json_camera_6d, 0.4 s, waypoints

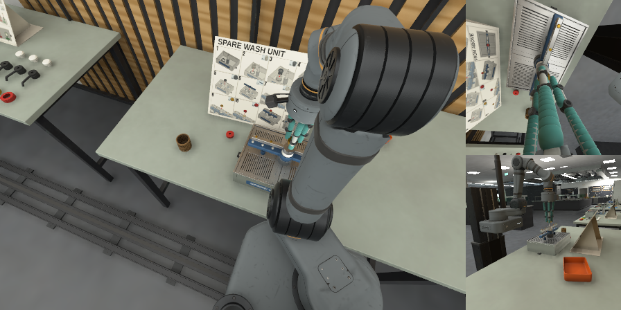R 181 -45 668, 1 49 87, 63 67 -39, 27. Base. Camera 1580, 0 -49 -87
{"arm": {"position": [0.181, -0.045, 0.668], "rotation": [0.776, -0.551, 0.306, 0.630, 0.673, -0.387], "gripper": 0.027}, "base": [0.000, 0.000, 0.000]}

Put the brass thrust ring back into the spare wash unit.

{"arm": {"position": [0.180, -0.045, 0.670], "rotation": [0.777, -0.550, 0.306, 0.630, 0.676, -0.383], "gripper": 0.000}, "base": [0.000, 0.000, 0.000]}
